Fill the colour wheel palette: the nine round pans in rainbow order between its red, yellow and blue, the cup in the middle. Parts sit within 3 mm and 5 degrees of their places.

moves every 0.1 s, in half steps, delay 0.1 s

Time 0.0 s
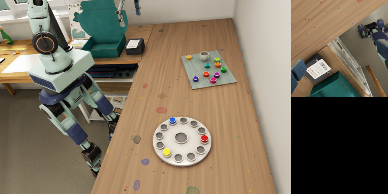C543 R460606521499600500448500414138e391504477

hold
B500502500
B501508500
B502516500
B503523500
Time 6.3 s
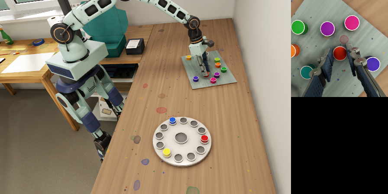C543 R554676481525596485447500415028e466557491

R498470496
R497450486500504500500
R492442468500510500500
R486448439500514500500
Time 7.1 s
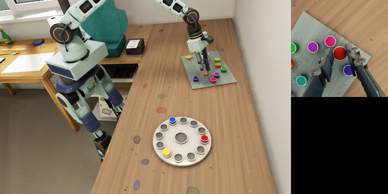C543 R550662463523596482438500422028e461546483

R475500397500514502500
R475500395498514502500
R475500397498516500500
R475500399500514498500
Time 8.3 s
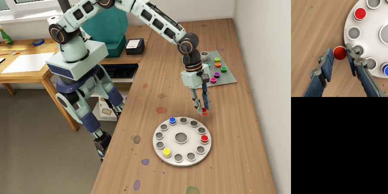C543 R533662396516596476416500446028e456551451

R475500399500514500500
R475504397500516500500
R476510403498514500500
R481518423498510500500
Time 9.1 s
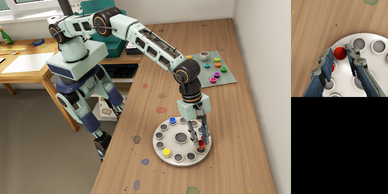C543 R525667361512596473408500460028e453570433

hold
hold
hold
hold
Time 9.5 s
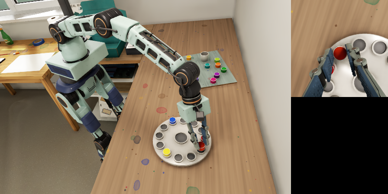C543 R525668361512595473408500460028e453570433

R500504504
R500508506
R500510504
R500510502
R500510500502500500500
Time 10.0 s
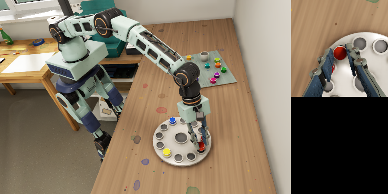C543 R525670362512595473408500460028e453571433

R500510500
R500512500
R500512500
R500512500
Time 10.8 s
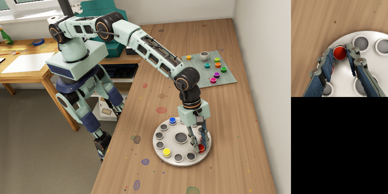C543 R525674362512596473408500460028e454574433

hold
hold
R500500500
hold
hold
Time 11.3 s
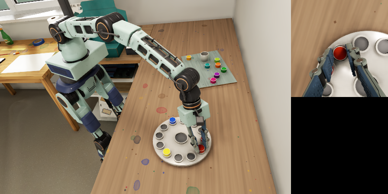C543 R525675362512596473408500460028e454574433

hold
R500502500500500500510
R500502500500500500508
hold
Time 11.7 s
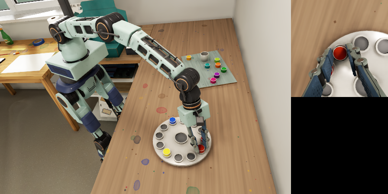C543 R525675362512596474408500460034e454575433

hold
R500494500
R500482500
R503468508500498500500
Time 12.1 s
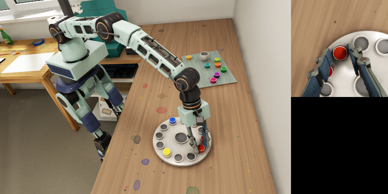C543 R525674362512596473408500460037e454574433

R508454526500490500500
R519452551500484500500
R529462578500480502500
R536480596500478502500
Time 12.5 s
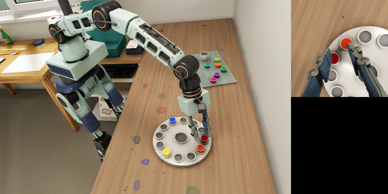C543 R528665370515596474412501452037e453565436

R539492602500478500500
R539498606500478500500
R539500606500478502500
R539500604500478502500
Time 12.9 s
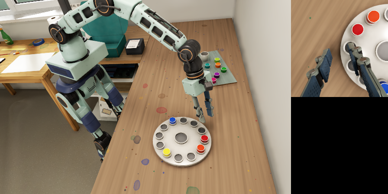C543 R536663392518595477421500438037e456555446

R539500604502478500500
R537500606502478500500
R537500604500478500500
R541500606500476500500
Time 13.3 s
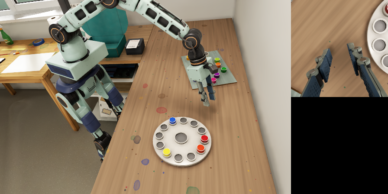C543 R544663415522596480433500426037e458552456

R539500606500476500500
R537500604500478500500
R539500604502478500500
R539500604502478500500
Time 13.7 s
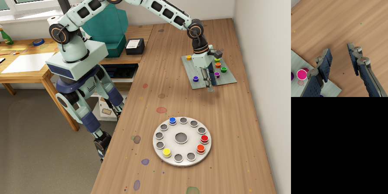C543 R552663438525596484446500416037e461551466

R539502602500478500500
R539500606500478500500
R537500606500478500500
R539500604500476500500
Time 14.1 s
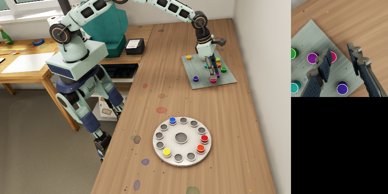C543 R561663461527596489461500408037e464554474

R539500602500476500500
R539500604502478500500
R537502604502478498500
R534504594500480498500
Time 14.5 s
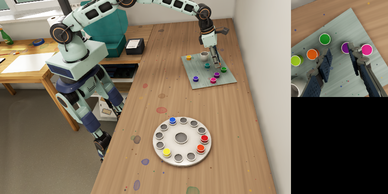C543 R569663483528596494478500402037e467561483

R529508580500484500500
R522512555500490500500
R512518529
R505516512
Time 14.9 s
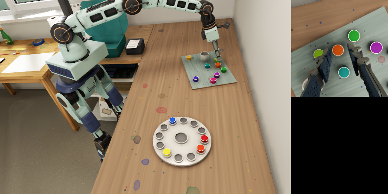C543 R574665498528596496488500401037e470572491

hold
hold
R500500498
hold
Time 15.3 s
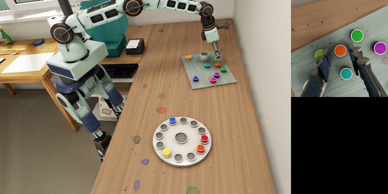C543 R574667499529596496488500401037e471575492

hold
R502514502
R504530502
R504540502
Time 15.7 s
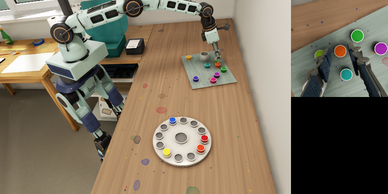C543 R575669499529596496488500401037e471576492

R502540502
R500528500
R500514500500500498486
R502506500
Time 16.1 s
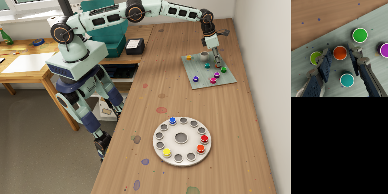C543 R575676499529596496488500401037e472582492

R500504500
hold
hold
R500488500
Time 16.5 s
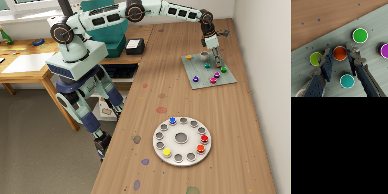C543 R575676499529595496488500401029e472582492

R498470496500500502490
R493452480
R481448459
R469458430
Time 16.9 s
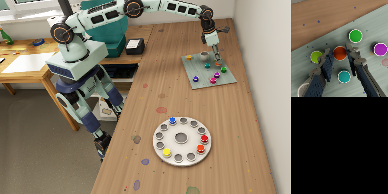C543 R574669497529596496488500401028e471577491

R460472410
R457488401
R455496397
R455500399
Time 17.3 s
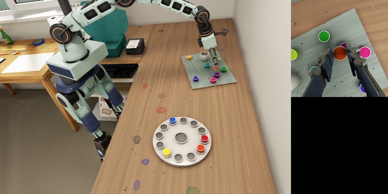C543 R566664477529596497488500401028e467559480

R455500397
R455500399
R457500401
R457500399
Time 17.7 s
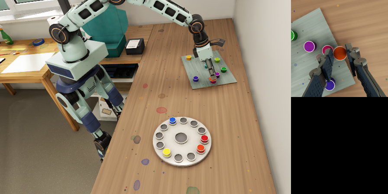C543 R556664455529596497488500401028e462552467

R457500397
R455500397
R455500399
R457498399e466498434
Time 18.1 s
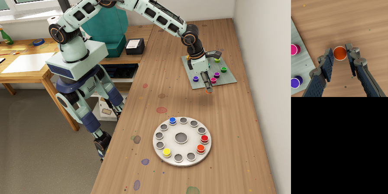C543 R546664432529596497488500401028e456549453

R455500399
R455500397
R457500399
R457500399
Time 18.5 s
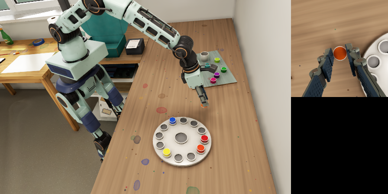C543 R537664410529596497488500401028e448549439

R455502397
R455500397
R455500397
R455500397498500500500
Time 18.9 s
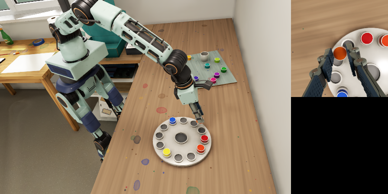C543 R528664388529596497488501401028e441553428

R455500397
R455504399
R458510403
R467518420
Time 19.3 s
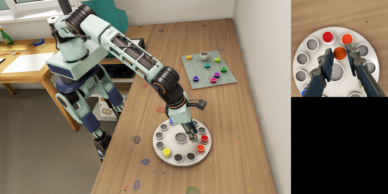C543 R518665365529596497488500401028e435561418

R476524441
R488526471
R495522490
R500512500
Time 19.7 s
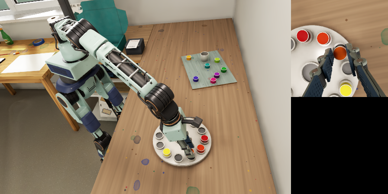C543 R514670355529596497488500401028e433571413

hold
hold
hold
R502502500
R504506502
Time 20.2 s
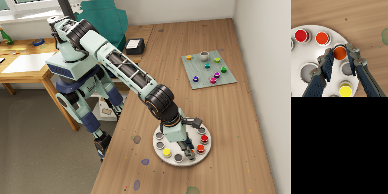C543 R514671355529596496488500401028e433571413

R504510502
R502510500
R500510500
R500510500
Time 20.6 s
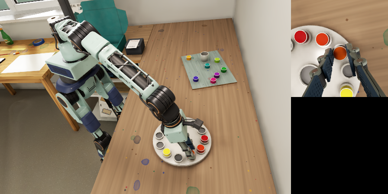C543 R514672355529596497488500401028e434573413

R500510500
R500510500
R500508500
hold
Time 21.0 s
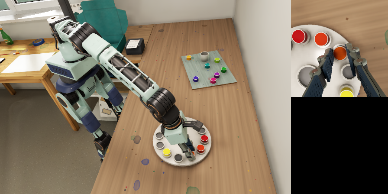C543 R514675355529596497488500401028e434574413

hold
R500504498500500500510
R500504500500500500508
hold
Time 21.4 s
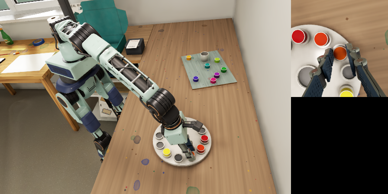C543 R514675355529596497488500401032e434575413

hold
R500490500
R500478500
R503464510500502500508
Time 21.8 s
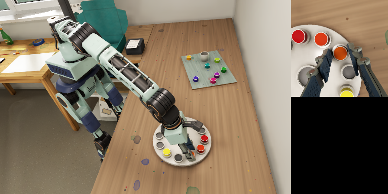C543 R514674355529596496488500401037e434574413

R504454530500502502500
R508454558500504504500
R511468583502506504500
R515482601502506504500
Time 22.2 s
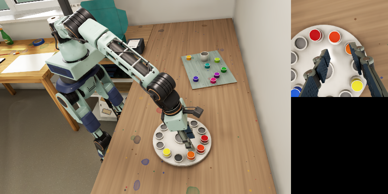C543 R515665364528596496486500401045e433563416

R515492607502506504500
R515498607500506504500
R515502605500504504500
R515500607502504504500
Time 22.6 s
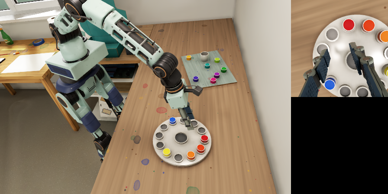C543 R518663387525597495481499402045e437548426

R515500607502506506500
R515500607502506506500
R515500607502506504500
R515500603502506504500
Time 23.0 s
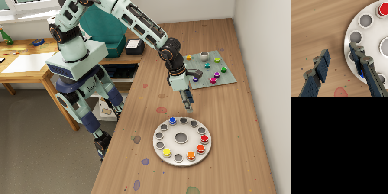C543 R522663410522597494477500403045e442541439

R515500607502506504500
R515500607502506504500
R515500605502506504500
R515500605502506504500
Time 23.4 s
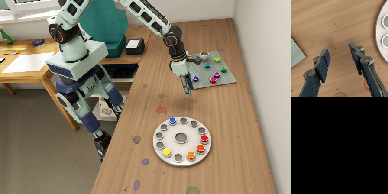C543 R524663433519598495472500404045e447536453

R515502605500506504500
R515502605500504504500e516500557
R515500607502504504500e514502555
R515498607502506504500e514502559
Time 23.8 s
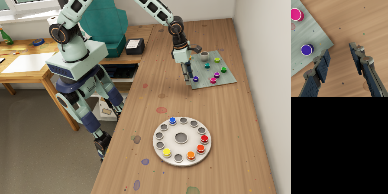C543 R528664456516598494468500405045e451535467

R515500605502506504500
R513502605502506504500
R515502607502506504500
R515500607502506504500
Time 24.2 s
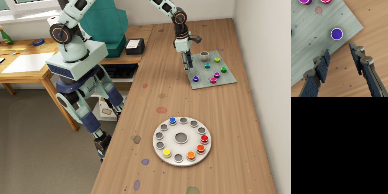C543 R531663480513599495463500407045e454536480

R515500605502506502500
R513500605502506502500
R513500605502506504500
R515500607502506504500
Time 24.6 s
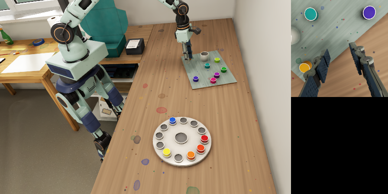C543 R534663503511599495459500409045e457540493

R515502605502506502500
R512506593502504502500
R511508575502502502500
R507512550502502500500
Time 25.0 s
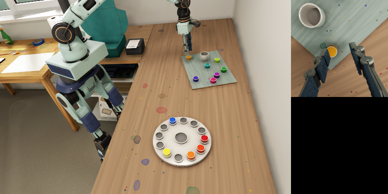C543 R536664524508600496456500410045e459547505

R504516524
R502514506
R502508500
hold
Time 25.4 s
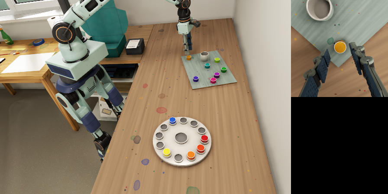C543 R537667529508600496455500411045e460551509

R500500500500500500500
hold
hold
R500514498
R500528498
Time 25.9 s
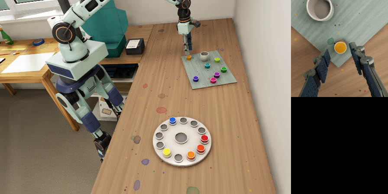C543 R537667529508600496455500411045e460551509

R500538498
R500538500
R500528500
R500514500500500500478
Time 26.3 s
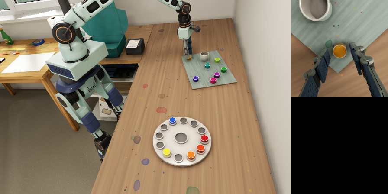C543 R537675529508600496455500411045e462556509

R500504500
R500502500
R500502500
hold
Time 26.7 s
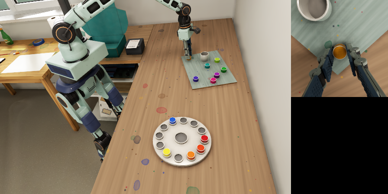C543 R537676529508600496455500411029e462557509

hold
hold
R500502500500500500490
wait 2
R500486500
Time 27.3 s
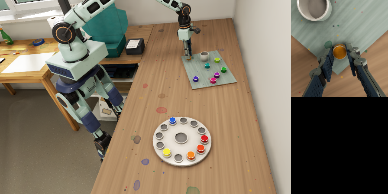C543 R537676529508600496455500411029e462557509

R500470496
R497454478
R489452457
R485460427
